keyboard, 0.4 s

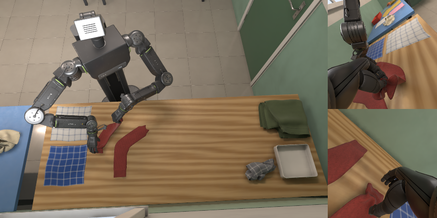R -437 1375 302, 0 100 -5, -8 -5 -100, 63, tips 12 2 105, 18 77 105, 3 77 105, -11 77 102, -23 77 91. L -304 1310 474, -3 100 -2, 84 3 54, 0, tips 12 -42 102, 18 -50 106, 3 -47 106, -11 -42 102, -24 -43 92. Base. Camera 2217, 0 92 38, 100 0 0

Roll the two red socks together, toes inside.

R> a5 f31 w8 e2 z7 thumb 0 -1 0 index 0 1 0 middle 0 1 0 ring 0 1 0 little -1 2 -1
